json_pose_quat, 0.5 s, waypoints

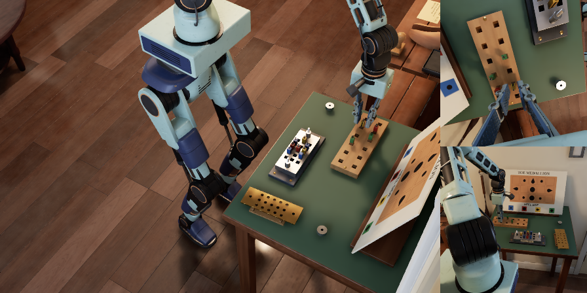R 534 119 46, 0 1 -100, -99 -11 0, 22. Base. Camera 919 -888 1163, -45 47 -76, 77 63 -6
{"arm": {"position": [0.534, 0.119, 0.046], "rotation": [0.004, -0.744, 0.668, 0.001], "gripper": 0.022}, "base": [0.000, 0.000, 0.000]}

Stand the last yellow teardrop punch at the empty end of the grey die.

{"arm": {"position": [0.533, 0.119, 0.047], "rotation": [0.007, -0.745, 0.667, -0.001], "gripper": 0.000}}
